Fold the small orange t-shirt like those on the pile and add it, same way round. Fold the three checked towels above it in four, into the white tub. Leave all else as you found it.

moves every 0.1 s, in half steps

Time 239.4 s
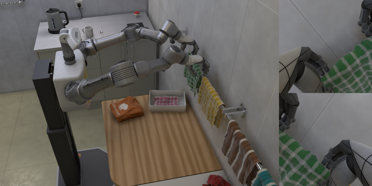C539 R581724569534594507590466525037t514523634i525577635m506576635r489576632e479672494 L573724613514599503401515491035t514474634i525423635m506423635r489425632e485713671

Rt501503500i500495500m500495500r500494500 Lt501496500i500505500m500505500r500506500
Rt501504500i500495500m500495500r500494500 Lt501496500i500504500m500505500r500506500
Ri500495500m500495500r500494500 Lt501496500i500505500m500505500r500506500
Rt501504500i500494500m500495500r500494500 Lt501496500i500505500m500505500r500506500
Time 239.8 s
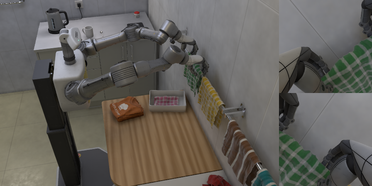C539 R581724569534594507590466525028t515527634i525572636m506571636r489569632e479672494 L573724613514599503401515491026t515470634i525427636m506429635r489431632e485713671

Rt501504500i500493499m500494499r500494500 Lt501496500i500506500m500505500r500507499
Rt501504500i500493499m500494499r500493499 Lt501496500i500506500m500505500r500507499
Rt501504500i500492499m500493499r500493499 Lt501496500i500507499m500506499r500503499
Rt501504500i499498499r500497499 Lt501496500i500508499m500507499
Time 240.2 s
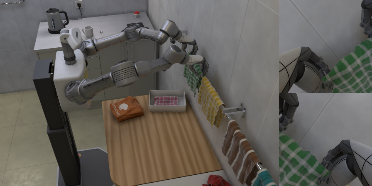C539 R582724569534594507590465525020t516532634i526569636m507568636r489566632e479672494 L574724613515599503401515491019t516466634i526430636m506432636r489434632e485712671

R490500500i499498499m500498499 Lt501495500i499504499m500504499
Rt501504500m500499499 Lt501494500m500502499
L492500501500500502500t501494500
Rt501504500 L492500501
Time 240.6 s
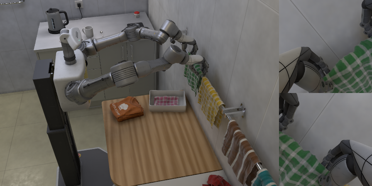C539 R581724569534594507590465526019t516535634i525571636m507570637r489567633e479672493 L573724613514599503401514491018t516464635i525429637m507431637r488433632e485712670

Rt501505500i500497499 Lt501493498i499508498m500505498
Lt501488496i499511497m500507498
Rt501506500 Lt502485495i499513497m500508498r500504499
Rt501505498i499495499m500495498 Lt502486495m499508497
Rt501510497i499492498m500494498 Lt501486495
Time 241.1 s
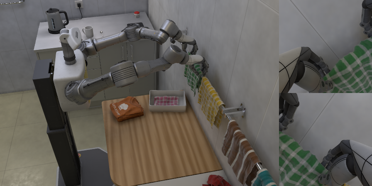C539 R581724569534594507590466526018t516536635i525571636m507570637r489567633e479672493 L573724613514599503401514491016t516463635i526430637m507431637r488433632e485712670

Rt502514495i499489497m500492497r500495498 Lt501486495
Rt502514496 Lt501486496
Rt501514496 Lt501486496
Rt501514496r500496499 Lt501486496
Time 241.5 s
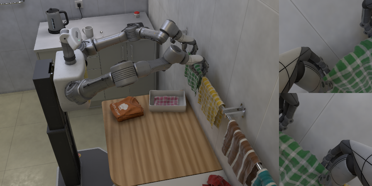C539 R581724569534594507590465525018t516536635i525570636m507570636r489567632e479672493 L573724613514599503401514491016t516463635i526430637m506431636r488433632e485712670

Rt501514496 Lt501486496
Rt501514496 Lt501486496
Rt501514496 Lt501486496
Rt501514496 Lt501486496
Rt501514496 Lt501486496
Rt501514496 Lt501486495
Rt501514496 Lt501486495
Rt501514496 Lt501486495
Rt502514496 Lt501486496
Rt501514496 Lt501486496
Rt501514496 Lt501486496
Rt501514496 Lt501486496
Rt501514496 Lt501486496
Rt501514496 Lt501486496
Rt501514496 Lt501486496
Rt501514496 Lt501486496
R492498501t501514496 Lt501486496
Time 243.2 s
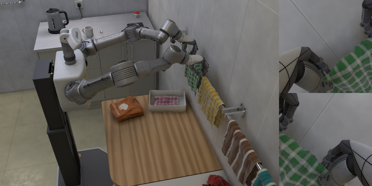C539 R581724569534594507590466525018t516536635i526570636m507570636r489567632e479672493 L573724613514599503401514491016t516463635i526430637m506431636r488433632e485712670

Rt501514496 L492498501t501486496
R490496500t501514496 L492496501t501486496
R490494500t501514496 L490494500t501486495
R490492500t501514496 L490492500t501486495
R490494500t501513496 L490492498t501486496
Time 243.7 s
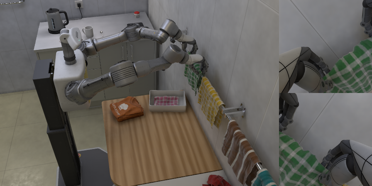C539 R581722569534594507590465525012t517540634i525568635m507568635r489564632e478672493 L573723613514599503401514491014t517461634i526430637m506431636r488435632e485712670

R492498501t501508498i499493499m499495499r500498499 L492494499t501488496r500503499
R496502499498500502500t499500500i499497500m499497500 Lt500497499i499509497m500506498
R496500499t499499500m500497499 L496502501t499501501
R494500499t499500500i500497499m500497499 L494500501t499501501
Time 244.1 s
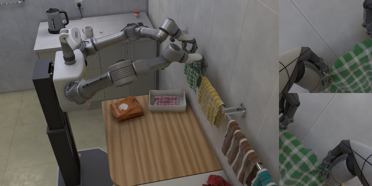C539 R580721569534594506590466526003t518546632i524565635m506566636r489563631e478671493 L573721613514599503401515491003t518453632i526434636m506434635r488437631e484711670

R494498499t499501500 L492498501t499500500m500503499
R492496501t500502499i500496499m500496499 L492498499t499499499
R492496501t500504499i499496499 L492496499t500498499m500503499
R492494501t500505498i499496499 L494496501t500496499i499506499m500504499r500501500
